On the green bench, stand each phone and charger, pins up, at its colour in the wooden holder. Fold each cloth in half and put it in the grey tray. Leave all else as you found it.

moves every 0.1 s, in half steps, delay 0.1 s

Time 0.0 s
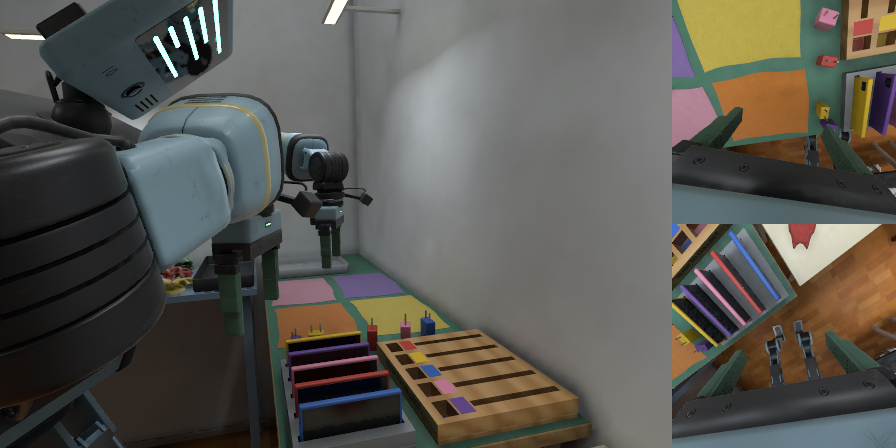C507 R472543364500600499482499402110e465506290 L495549463500600500482500402110e444475517

hold
B501502503
B503507509
B506513519
B509520528
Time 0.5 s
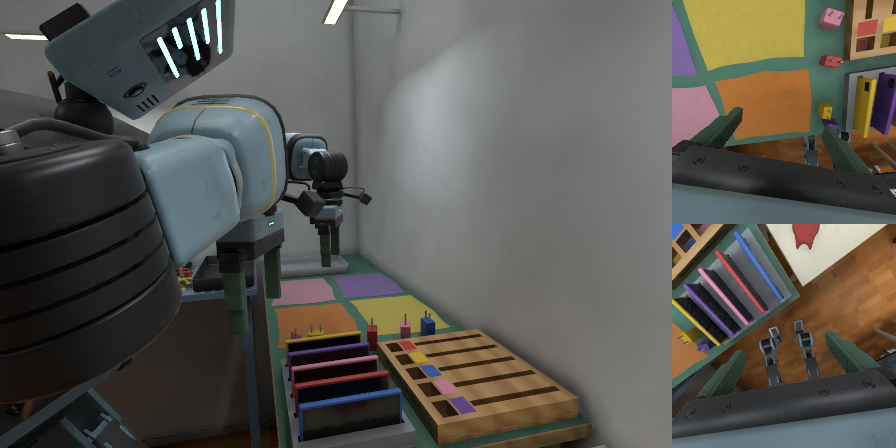C507 R473543367500600500484500401110e467506292 L495549466500600500484500401110e443475519

B511526536
B513530542
B514533548
B515535551
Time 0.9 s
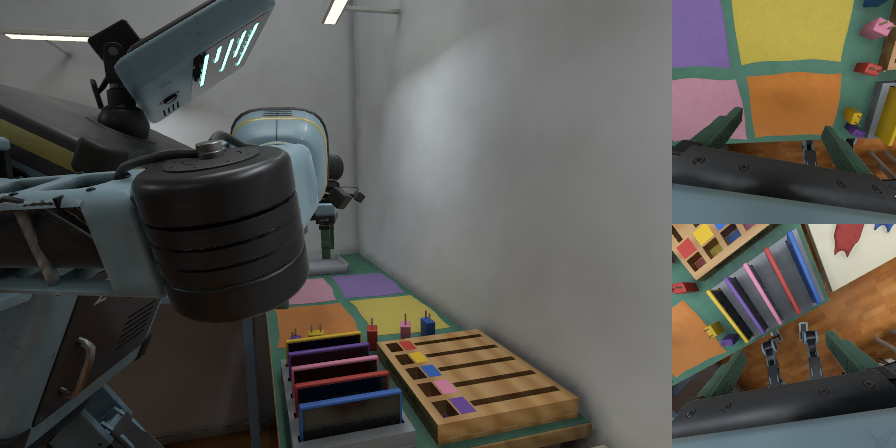C507 R482543388500600499495499400110e482506310 L492549488500600500495500400110e436475533

B515536551
B515535549
B513532546
B512529541
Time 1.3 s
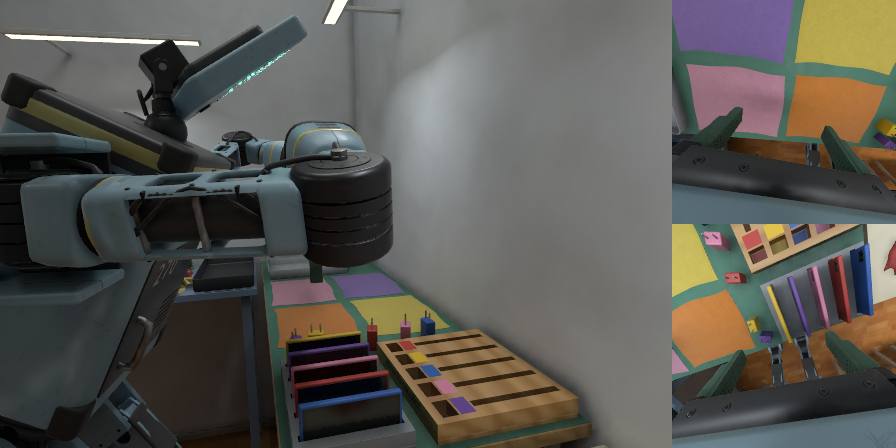C507 R490543417500600499510499400110e501506340 L485549518500600500510500401110e422476554

B510524534
B508519527
B506513518
B503506508
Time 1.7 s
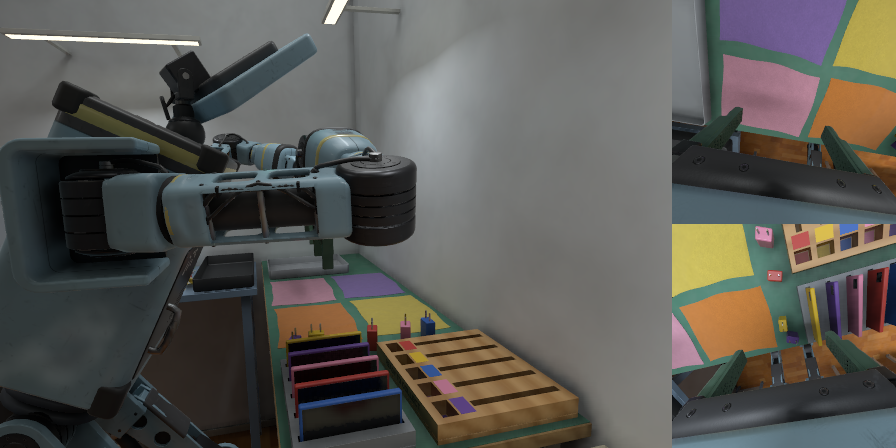C507 R492543436500600499519499402110e512506363 L477549536500600500520500402110e410476567

hold
hold
hold
hold
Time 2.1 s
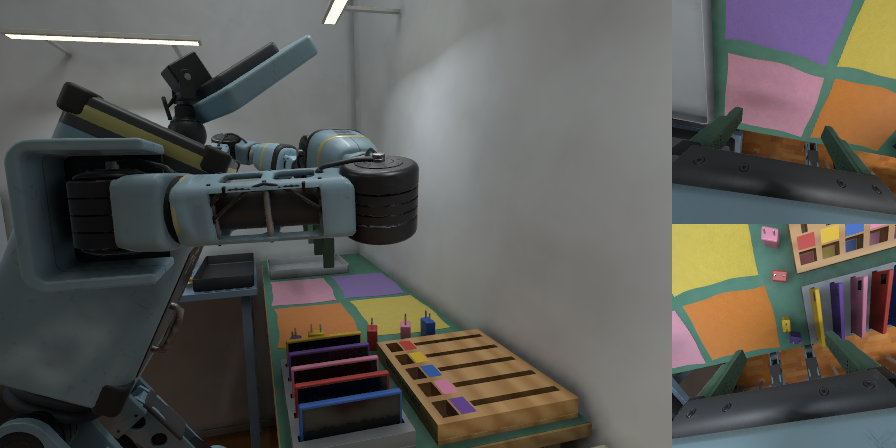C507 R492543437500600499520499402110e513506366 L476549537500600500520500402110e408475568

hold
hold
hold
R499504493500500500494e500496491
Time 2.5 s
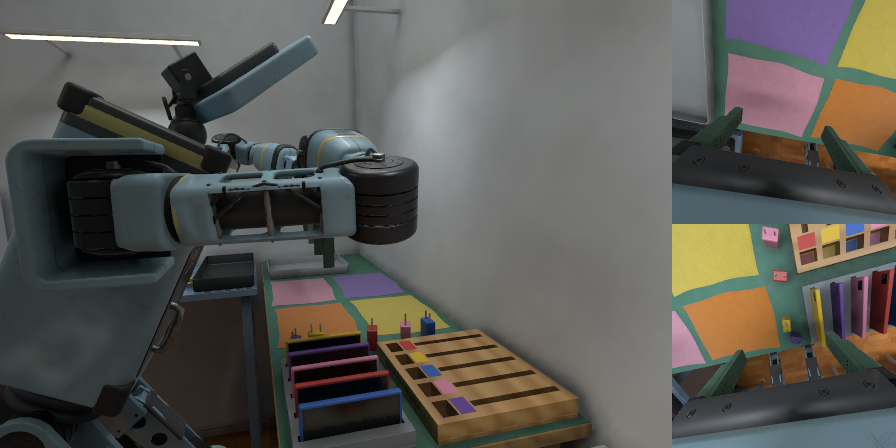C507 R492543437500600499520499402110e513506366 L476549537500600500520500402110e408475568

R498510484500500500481e499490478
R497518472e498484464
R495524461500500500480e496484455
R494530449e495500443
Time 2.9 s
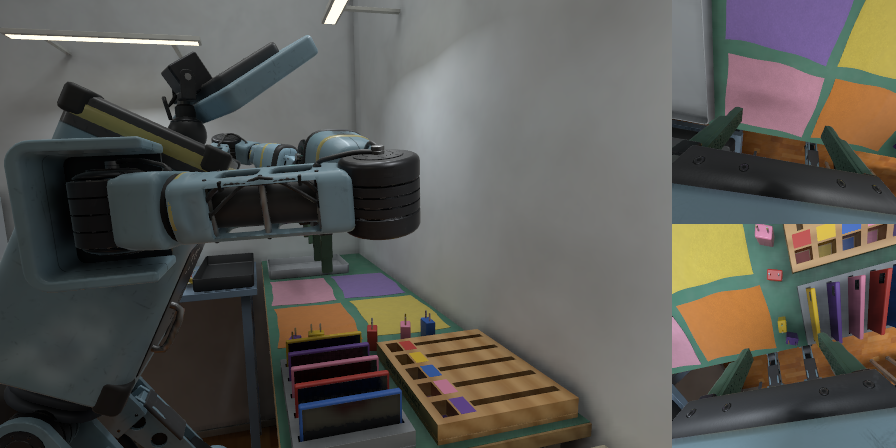C507 R491546433500600499520499402084e513504362 L476549537500600500520500402110e408475568

R493534442500498500471e492516440
R493542438e489528436
R494546440500498500483e486530433
R494552454e486532448
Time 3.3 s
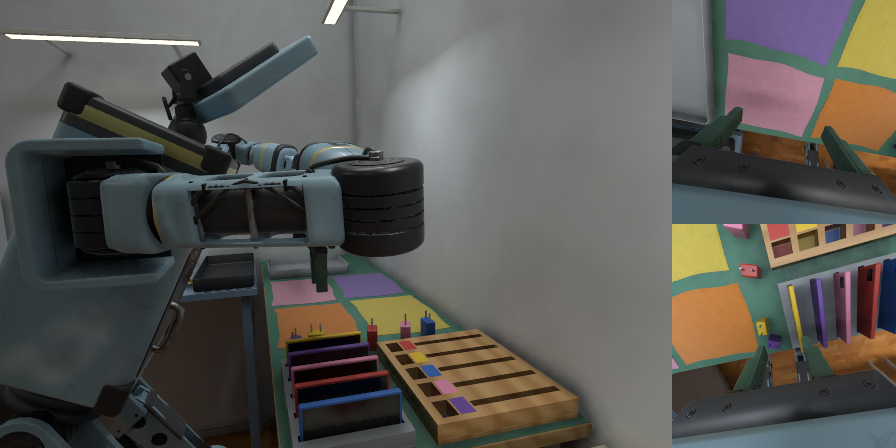C507 R490554421500600500521500402041e511507349 L476549537500600500520500402110e408475568

R496554470500500500496e489532460
R497552481
R500544491
R500532496
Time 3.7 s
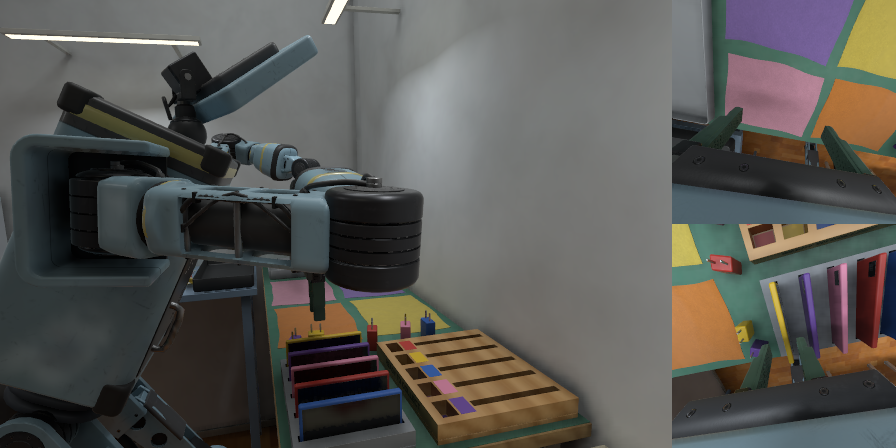C507 R489565415500600500521500402036e508514341 L476549537500600500520500402110e408475568

R499520497
R500510500
R500504500
hold
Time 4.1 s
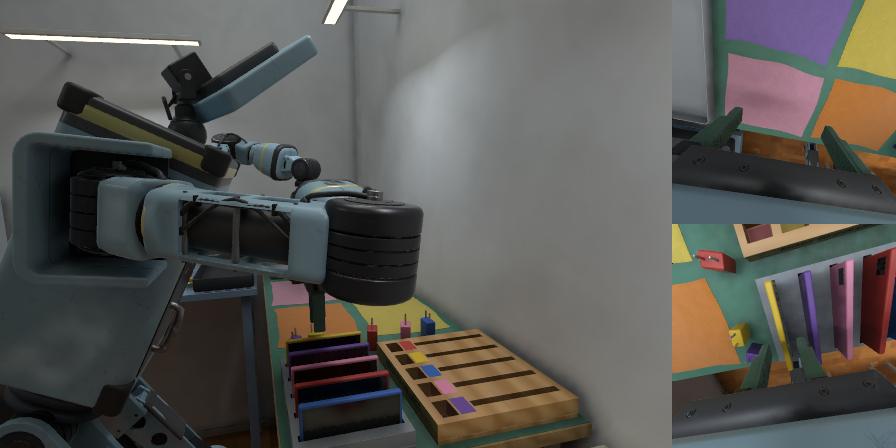C507 R489569414500600500521500402036e508517340 L476549537500600500520500402110e408475568

hold
R502506501
R504516502
R505530502
R507538503
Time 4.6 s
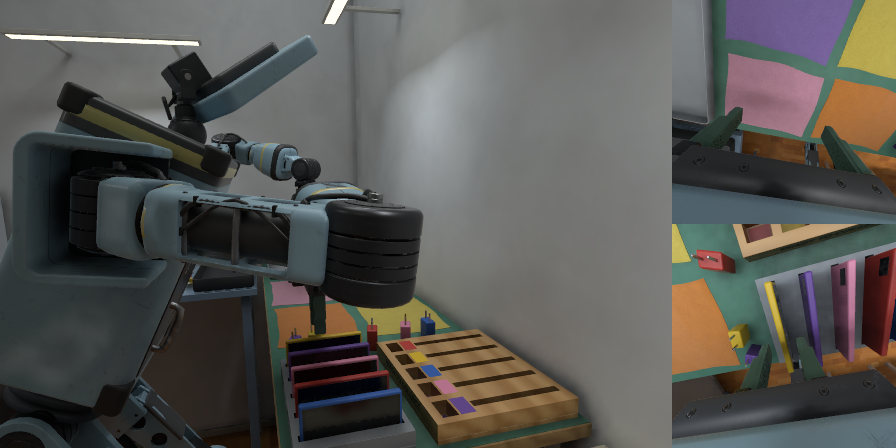C507 R489570414500600500521500402036e507518340 L476549537500600500520500402110e408475568

R507542503
R507538503
R505530502
R504518502
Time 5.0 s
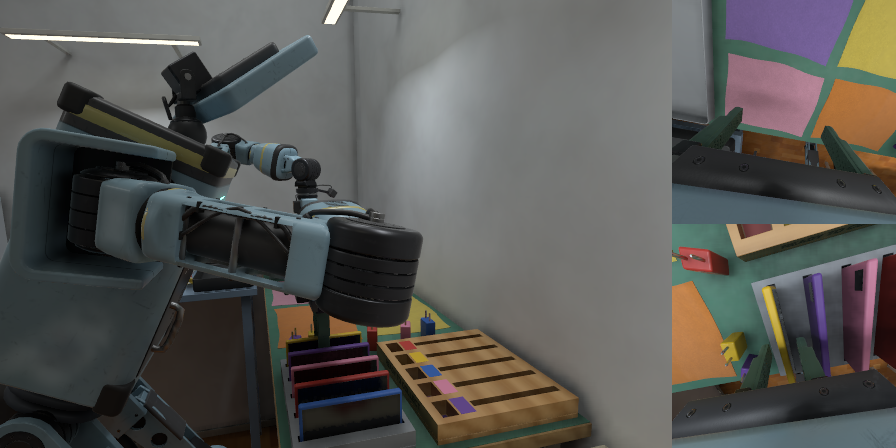C507 R491579415500600500521500402036e507522340 L476549537500600500520500402110e408475568

R502510501
hold
hold
hold
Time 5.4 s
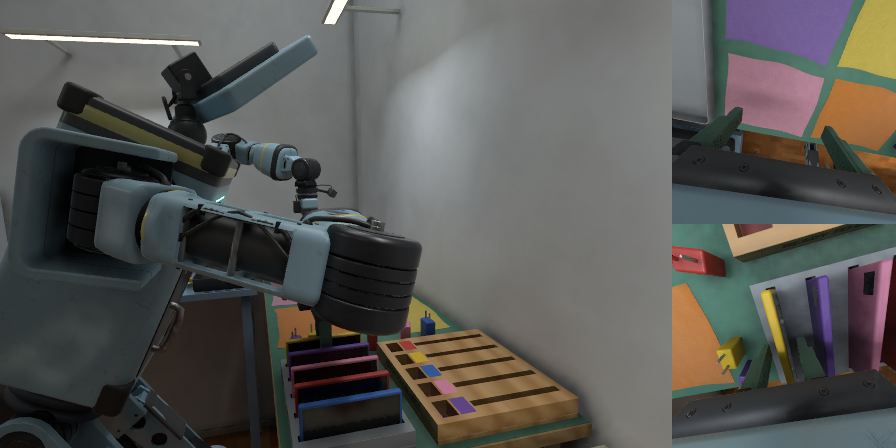C507 R491581415500600500521500402036e506524340 L476549537500600500520500402110e408475568

R500498500500500500495
hold
hold
R500500500500500500495
hold
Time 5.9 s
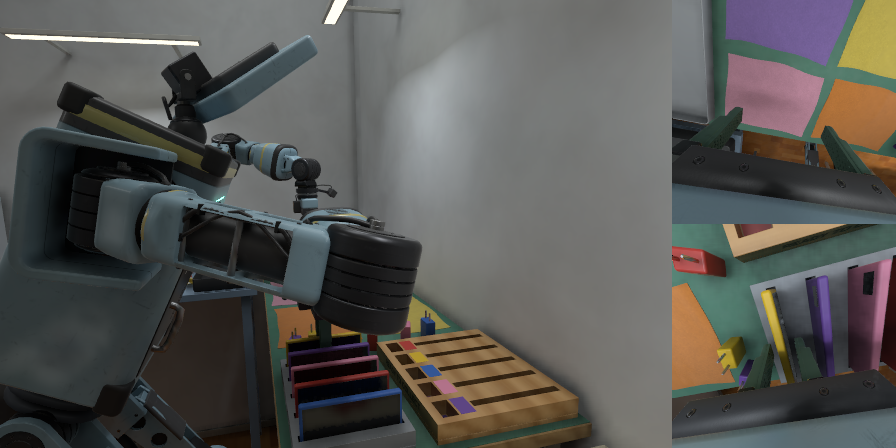C507 R491581415500600500521500402031e506524340 L476549537500600500520500402110e408475568

R500500500500500500495
hold
R500500500500500500495
hold
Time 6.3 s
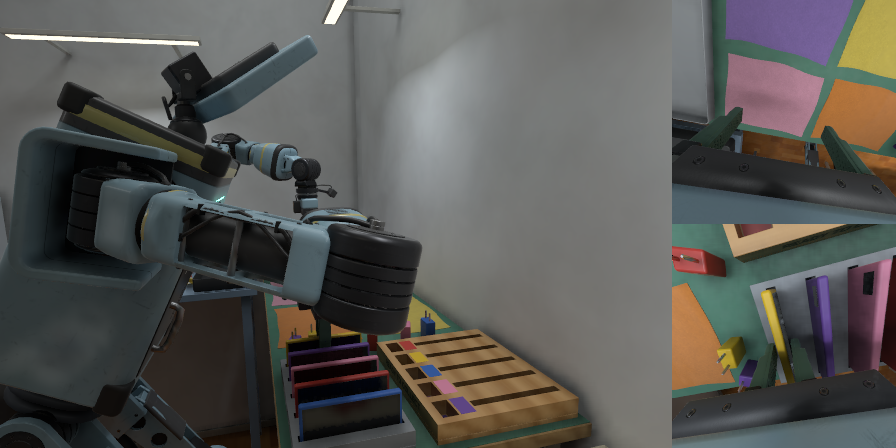C507 R491581415500600500521500402016e506524340 L476549537500600500520500402110e408475568

R500500500500500500495
hold
R500500500500500500497
hold
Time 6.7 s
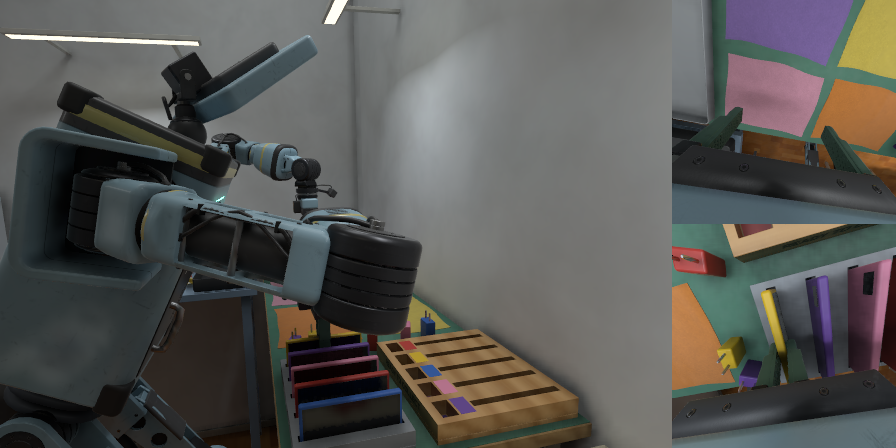C507 R491581415500600500521500402010e506524340 L476549537500600500520500402110e408475568

R500500500500500500497
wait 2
R500492500
R500480500
R500466500
R500456500
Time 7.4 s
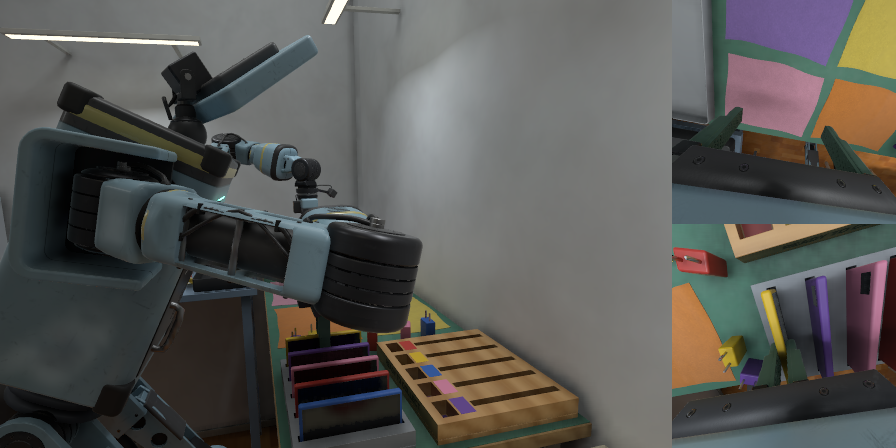C507 R491580415500600500521500402010e507523340 L476549537500600500520500402110e408475568

R500448500e506464501
R502444501
R506446501
R513454499
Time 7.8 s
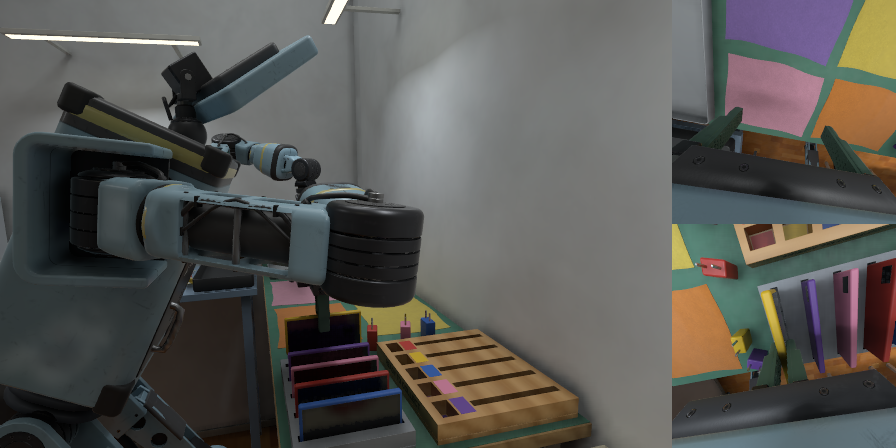C507 R491569415500600500521500402010e508516340 L476549537500600500520500402110e408475568

R530466500
R549476502
R566488503
R582496503
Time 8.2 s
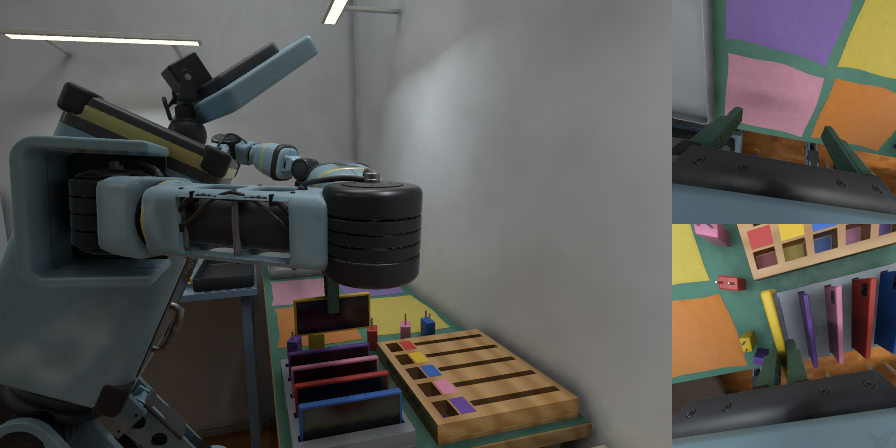C507 R497561415500600500521500402010e508512340 L476549537500600500520500402110e408475568

R589502502
R591502503
R592502504e504494511
R592502504e506492516
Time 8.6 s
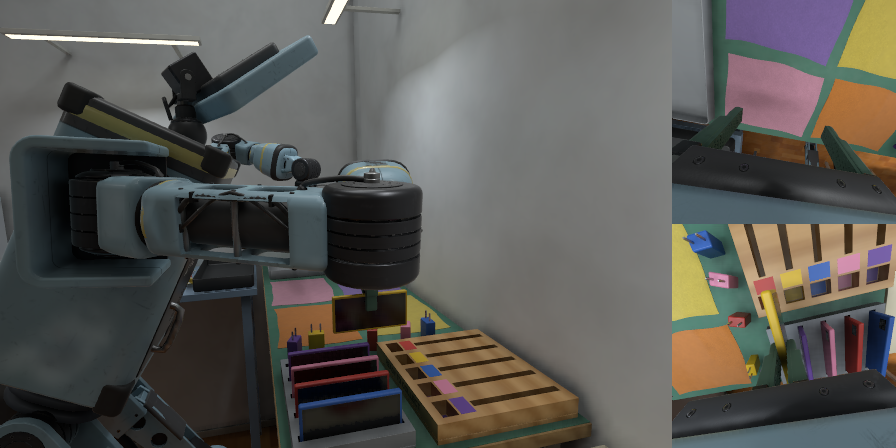C507 R516561416500600500521500402010e508512340 L476549537500600500520500402110e408475568

R594502504
R591502503
R591502503
R585502505
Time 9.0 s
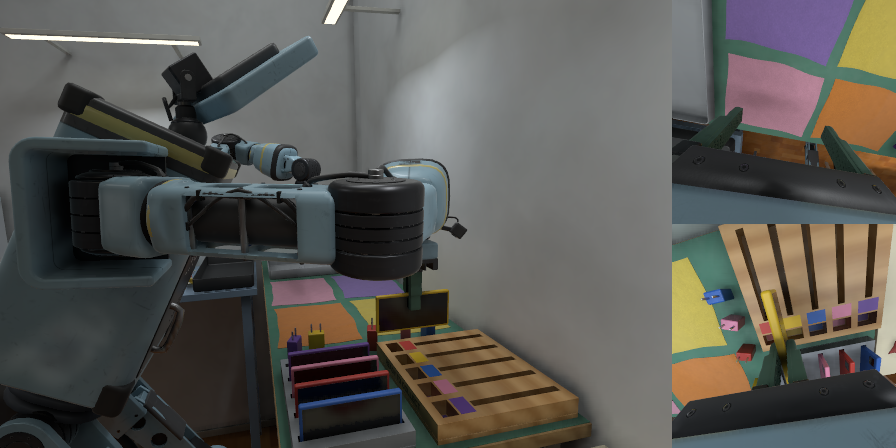C507 R536562416499600500521500402010e509511344 L476549537500600500520500402110e408476568

R575504505
R562504503
R548510501
R534516502
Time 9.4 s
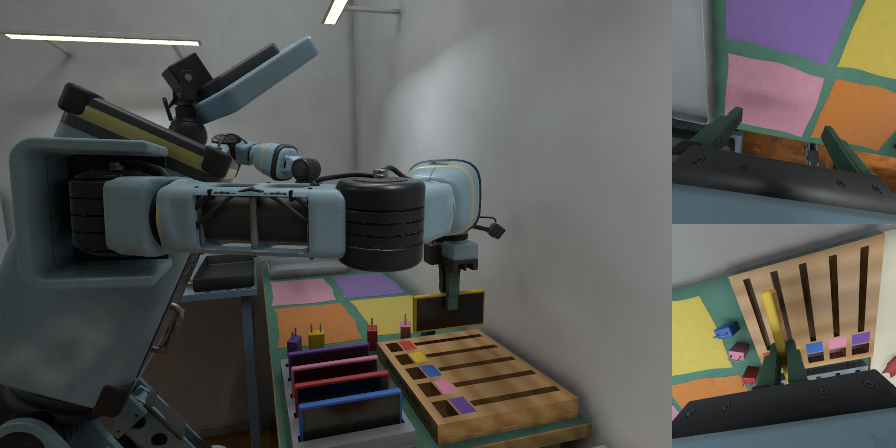C507 R552562417499600500521500402010e511512352 L477549537500600500520500402110e408476568

R522526501
R510532502
R502528501
R500520500
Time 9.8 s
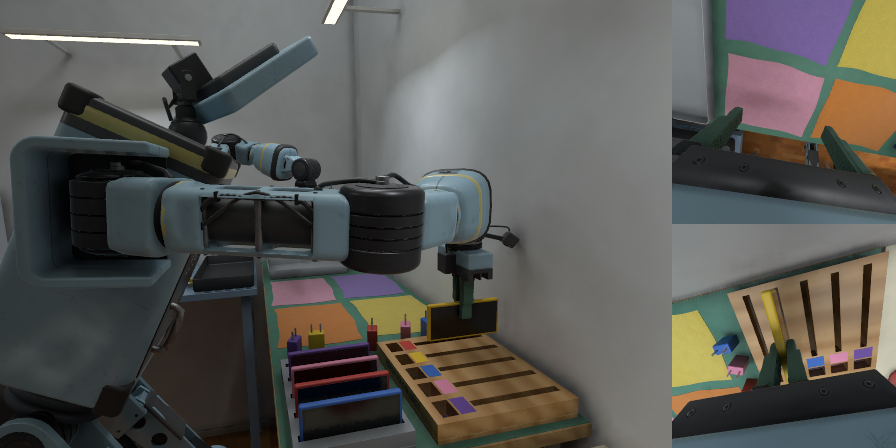C507 R557568417500600500521500402010e512514355 L477549537500600500520500402110e408476568

R500510500
hold
hold
R497504501
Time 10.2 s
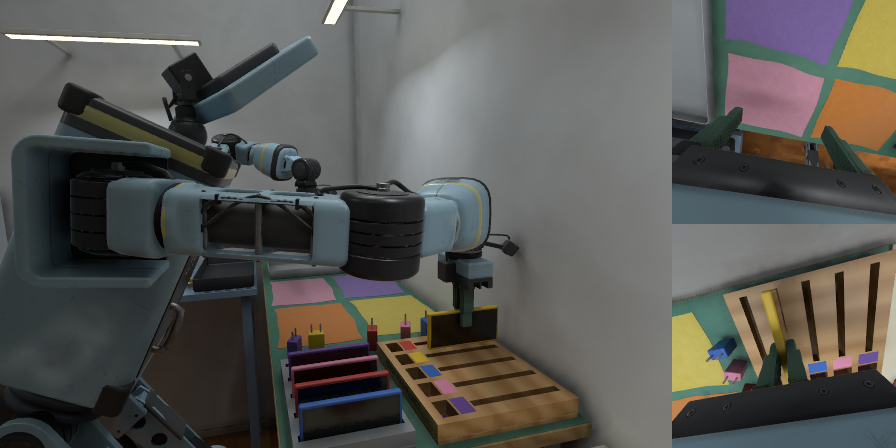C507 R557571417500600500521500402010e512515355 L477549537500600500520500402110e408476568

R496510500500498500500
R496514498
R498514499
R500516500
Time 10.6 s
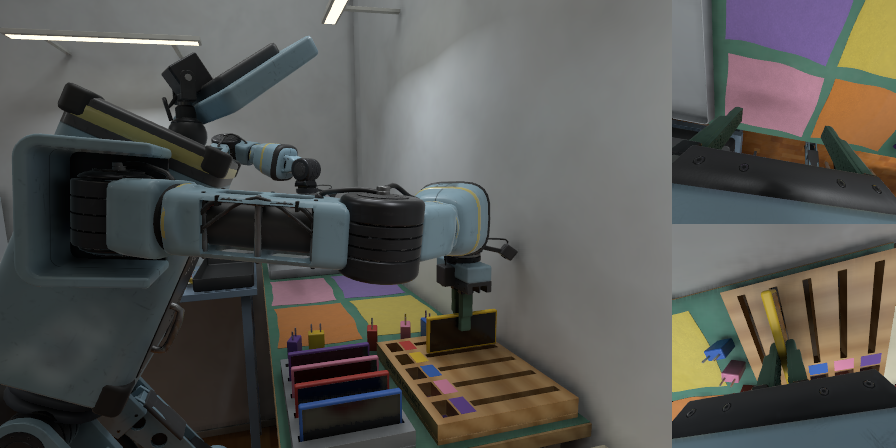C507 R557573417500600500522500403010e512516355 L476549537500600500520500402110e408476568

R500518500
R500522500
R500522500
R500520500
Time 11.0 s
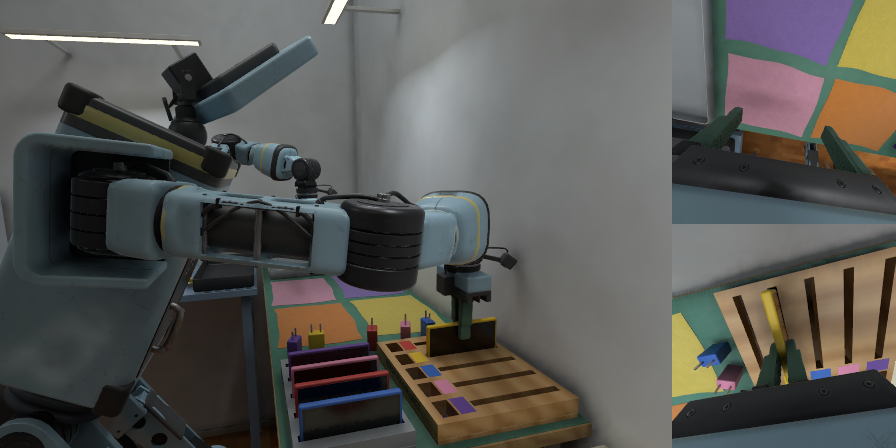C507 R557577417500600500522500403010e511518355 L476549537500600500520500402110e408476568

R500516500
hold
hold
R500504500500500500520
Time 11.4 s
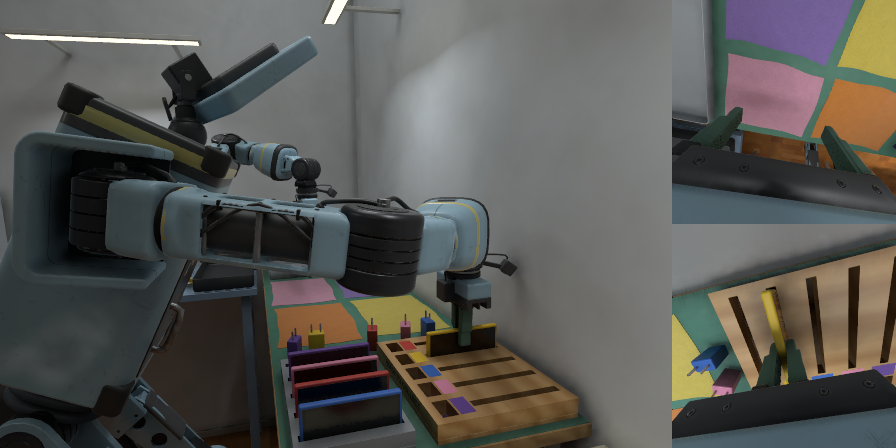C507 R557580417500600500522500403010e511520355 L476549537500600500520500402110e408476568

hold
hold
hold
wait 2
R500488500
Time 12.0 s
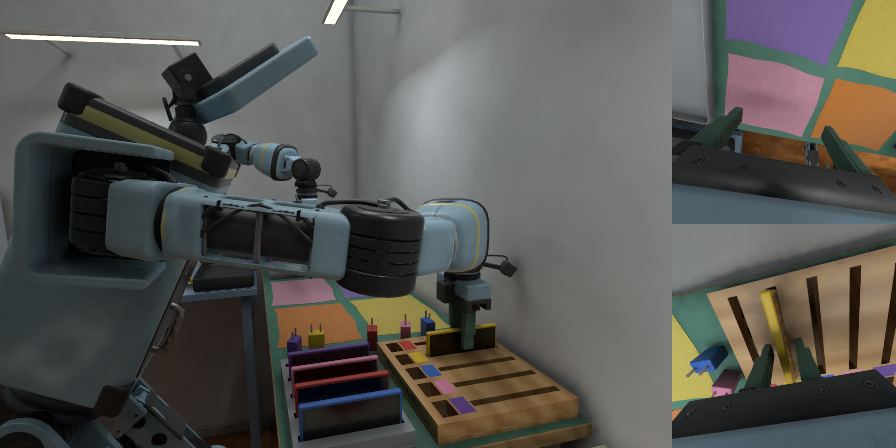C507 R557580417500600500522500403030e511520355 L476549537500600500520500402110e408476568

R500476500
R500462500
R498454499
R494450499
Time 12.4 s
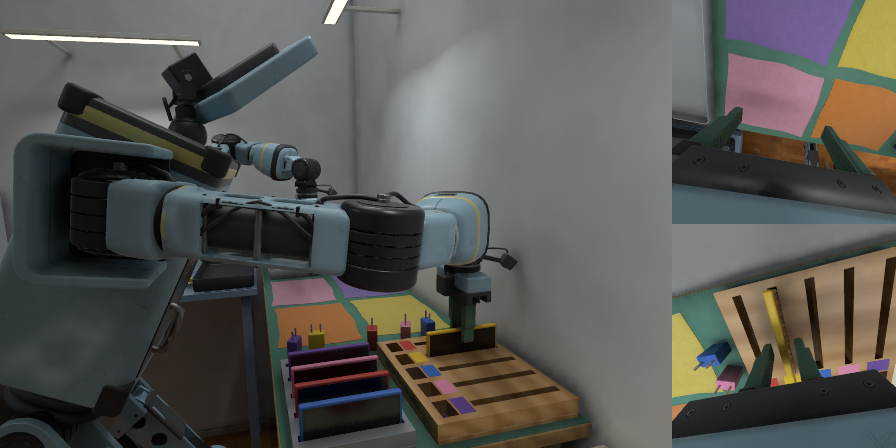C507 R557576417500600500522500403030e511518355 L476549537500600500520500402110e408476568

R486456498
R468470493
R452484490
R435494484
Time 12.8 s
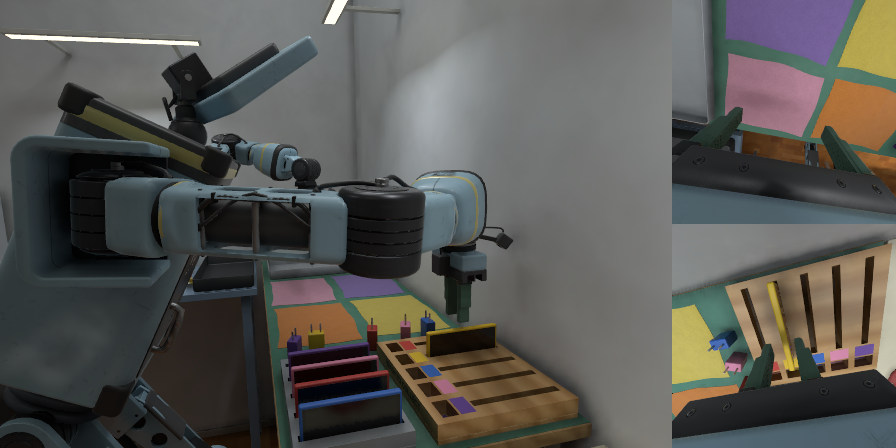C507 R553567417500600500522500403030e511514352 L476549537500600500520500402110e408476568

R421498480e487496450
R413500479
R409500479
R407502478
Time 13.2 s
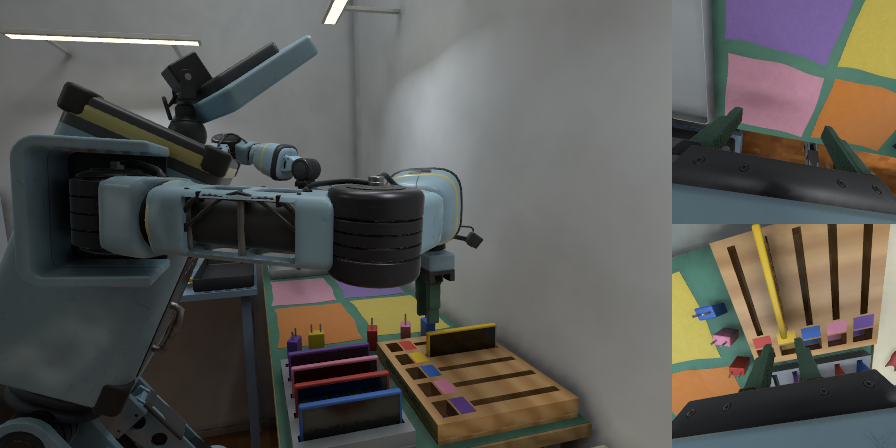C507 R537566413501600500522500403030e508513341 L476549537500600500520500402110e408475568

R409500479
R409500479
R409500479
R410500480e487498470
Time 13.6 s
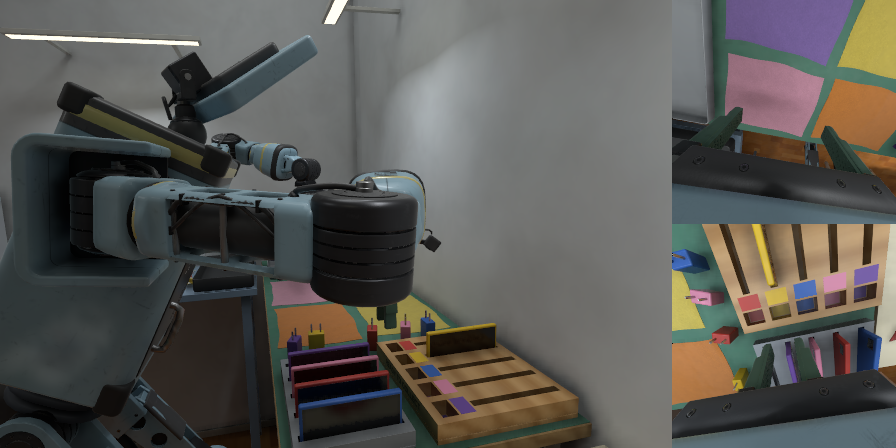C507 R518566408501600500522500403030e505514333 L476549537500600500520500402110e408475568

R419502481e490496478
R433502483499502502500
R447504487
R462510492
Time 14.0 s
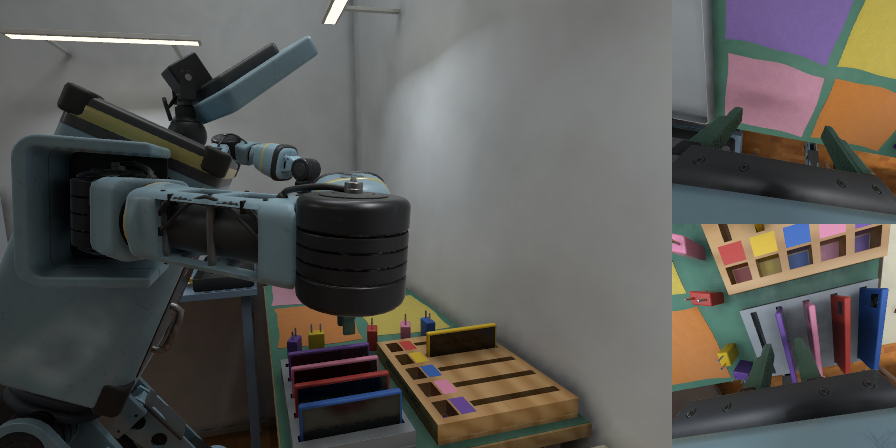C507 R500566404501600500522500402030e502514328 L476549537500600500520500402110e408476568

R476518496
R486532498
R494544499
R498548499
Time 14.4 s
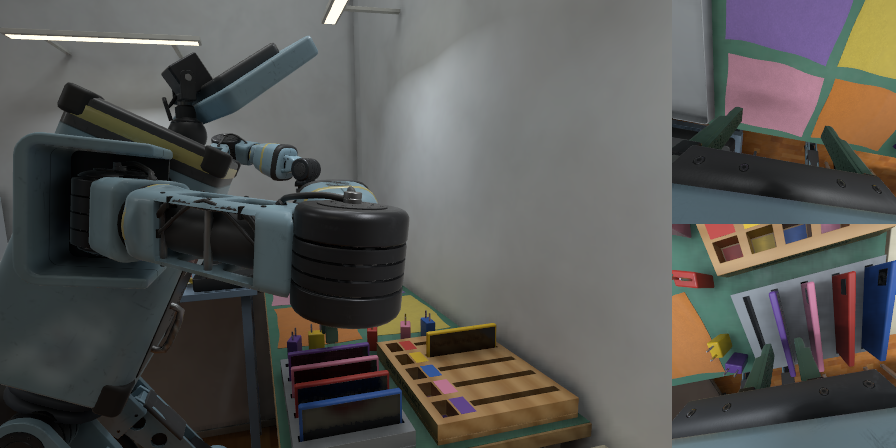C507 R494570403500600500521500402030e502517327 L476549537500600500520500402110e408476568

R500546500
R500536500
R500524500
R500512500
